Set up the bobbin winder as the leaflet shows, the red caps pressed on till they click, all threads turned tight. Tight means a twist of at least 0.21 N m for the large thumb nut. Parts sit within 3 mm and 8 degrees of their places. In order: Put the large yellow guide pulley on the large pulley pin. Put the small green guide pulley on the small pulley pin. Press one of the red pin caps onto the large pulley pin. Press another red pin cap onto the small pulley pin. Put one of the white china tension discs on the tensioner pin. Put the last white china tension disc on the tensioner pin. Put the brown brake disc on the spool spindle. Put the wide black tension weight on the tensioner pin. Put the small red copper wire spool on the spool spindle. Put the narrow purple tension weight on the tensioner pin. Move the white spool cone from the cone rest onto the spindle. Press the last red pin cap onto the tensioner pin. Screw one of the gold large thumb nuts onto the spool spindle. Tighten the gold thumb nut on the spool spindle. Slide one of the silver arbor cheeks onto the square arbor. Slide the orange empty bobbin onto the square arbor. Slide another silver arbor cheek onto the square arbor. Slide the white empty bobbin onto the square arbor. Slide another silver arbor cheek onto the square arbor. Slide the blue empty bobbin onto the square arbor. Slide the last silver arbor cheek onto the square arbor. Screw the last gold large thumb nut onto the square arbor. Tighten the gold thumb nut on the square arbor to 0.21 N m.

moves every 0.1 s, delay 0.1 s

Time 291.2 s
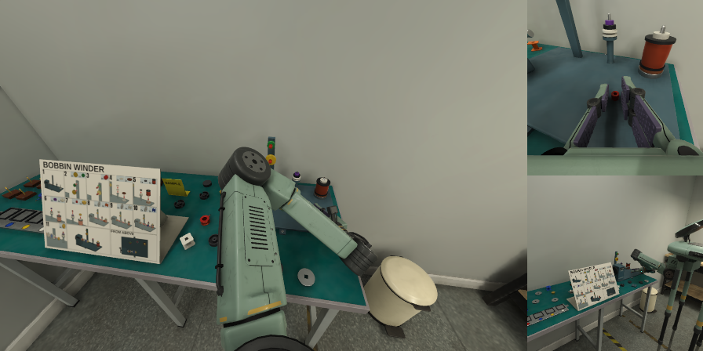C535 R545629368480531593598500521020e485559329

R498497506
R497499502
R497499499
R497499499
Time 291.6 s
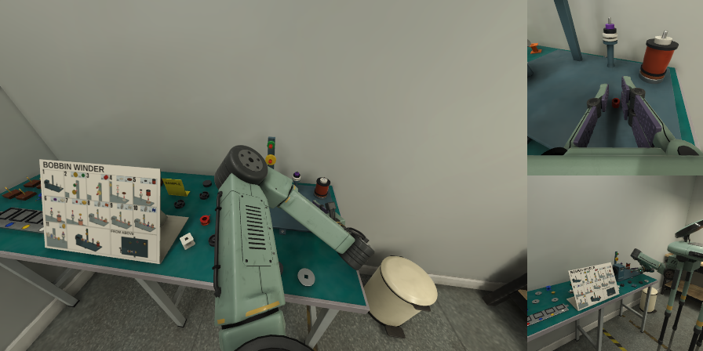C535 R544629369480531593598500521020e484558328

R497498499
R496498499
R496499499
R496499499
